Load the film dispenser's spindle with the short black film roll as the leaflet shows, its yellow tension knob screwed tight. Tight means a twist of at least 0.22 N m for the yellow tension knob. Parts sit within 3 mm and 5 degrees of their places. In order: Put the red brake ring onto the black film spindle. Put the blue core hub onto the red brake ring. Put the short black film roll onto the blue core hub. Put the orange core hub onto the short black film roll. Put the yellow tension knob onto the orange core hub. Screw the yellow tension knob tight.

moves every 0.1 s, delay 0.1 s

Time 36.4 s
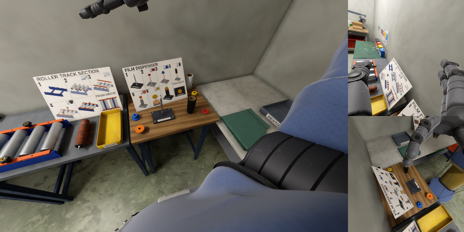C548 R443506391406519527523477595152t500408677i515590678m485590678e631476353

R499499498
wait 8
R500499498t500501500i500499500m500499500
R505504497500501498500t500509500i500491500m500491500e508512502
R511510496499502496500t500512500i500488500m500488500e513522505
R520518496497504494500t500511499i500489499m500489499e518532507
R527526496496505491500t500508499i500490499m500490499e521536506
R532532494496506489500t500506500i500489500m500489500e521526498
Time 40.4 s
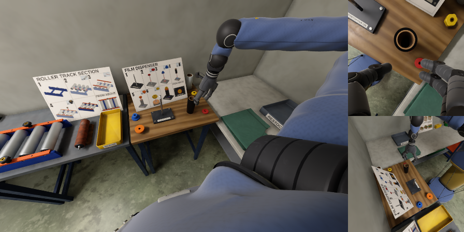C548 R547618390492599509571499570062t500457669i515542671m485542671e655521353

R517521507495504495500e497504505
R511513504497502497500
R505505502
R501500499500501499500
hold
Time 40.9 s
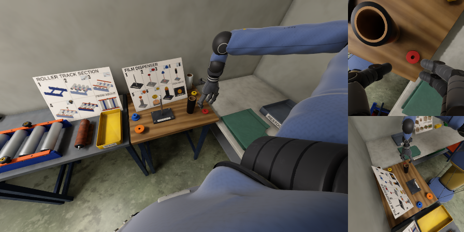C548 R556629394500600500575501566062t500457669i515542671m485542671e653522355

hold
hold
R500499499
R500498498
hold
hold
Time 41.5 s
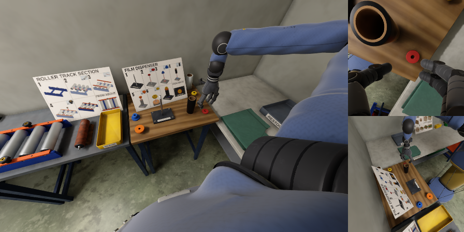C548 R556629394500600500576500565062t500457669i515542671m485542671e653522355

hold
R501505501t500504495i500495492m500495492
R503514503t500506491
R505522506i500495493m500495493
R506526507501500500500t500502496i500498495m500498495
R505526506i500499497m500499497
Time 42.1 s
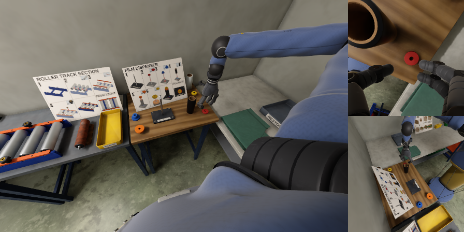C548 R557635396500600499576500565051t500463661i515536663m485536663e653524356

R504522504t500500499
R502518502t500500503i500499500m500499500
R501516500t500502503i500496499m500496499e503514500
R500514499t500501499i500499500m500499500
R500512499i500501500m500501500
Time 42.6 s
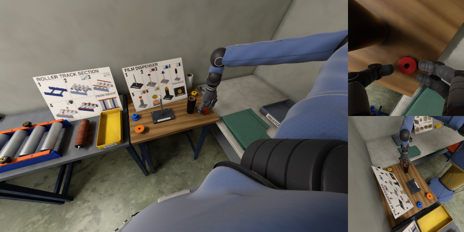C548 R559647398501600500576500565048t500464662i515534660m485534660e652530358

R499506499
hold
hold
hold
hold
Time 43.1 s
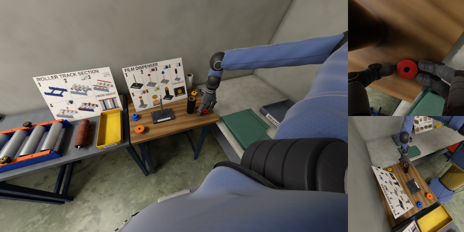C548 R559651398500600500576500565047t500464659i515534660m485534660e652531358

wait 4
R499499498
R499500498
R500501499
R500502499
R500502499e502509499
